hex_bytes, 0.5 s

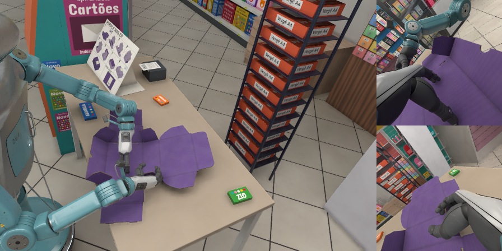R -44 820 702, 4 29 95, 96 25 -12, 37, tips 15 22 124, 21 71 125, 5 77 126. L -156 882 779, 1 100 -2, -21 2 98, 95, tips 15 8 124, 22 -98 126, 4 -105 124. Base. Camera 897, 8 64 76, 99 -13 0

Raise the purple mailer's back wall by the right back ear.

7D4586769765978591AE88008008008008008008007B87F08008008008008008002AF800800800800800800800800800800800800
